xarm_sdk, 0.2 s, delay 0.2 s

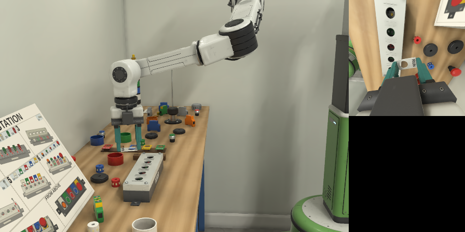R 708 397 110, 0 -1 -100, 96 29 0, 50. Base. Camera 435 1451 459, 12 -97 -23, -99 -12 -3
arm.set_servo_cartesian([708.3, 397.1, 110.2, 179.9, 0.4, 107.0])
arm.set_gripper_position(449)
base.move(0.0, 0.0, 0.0)

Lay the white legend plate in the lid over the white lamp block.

arm.set_servo_cartesian([673.0, 488.8, 96.6, 179.9, 0.0, 90.4])
arm.set_gripper_position(423)
base.move(0.0, 0.1, 0.0)
